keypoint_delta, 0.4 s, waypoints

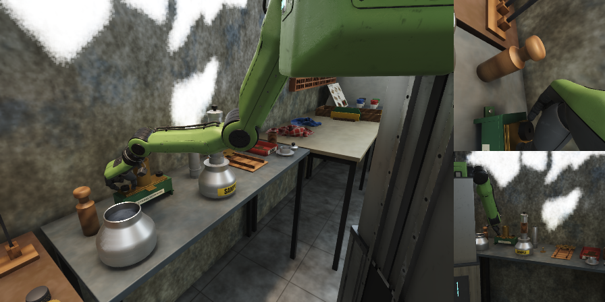R -354 380 706, -5 88 46, -99 0 -11, 23, tips 15 20 124, 15 73 125, 6 43 74, -10 40 66. Base. Camera 480, -1 34 94, 100 2 0

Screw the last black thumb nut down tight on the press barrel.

R505503495466494508513494511t500511500i500490500m500500501r500500500 B500500500
